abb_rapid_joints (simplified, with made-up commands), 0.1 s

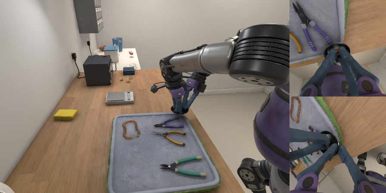R joints 102 -21 -104 62 -74 52 -84, 444 277 62, 12 45 -88, -23 -85 -47, 3. L joints -44 128 33 102 129 -66 -105, 461 320 70, -6 -25 -97, 77 -63 11, 8. Torso joints 180. Camera 184 890 465, 55 -68 -48, -78 -63 -1
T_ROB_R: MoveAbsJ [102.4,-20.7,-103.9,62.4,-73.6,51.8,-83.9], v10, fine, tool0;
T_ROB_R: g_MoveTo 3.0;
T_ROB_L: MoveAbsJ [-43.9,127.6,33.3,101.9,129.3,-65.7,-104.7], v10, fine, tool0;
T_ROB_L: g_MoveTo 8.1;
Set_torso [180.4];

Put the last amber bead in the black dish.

T_ROB_R: g_MoveTo 0.0;
T_ROB_L: MoveAbsJ [-43.9,127.5,33.3,101.7,129.3,-65.8,-104.8], v10, fine, tool0;
T_ROB_L: g_MoveTo 23.1;
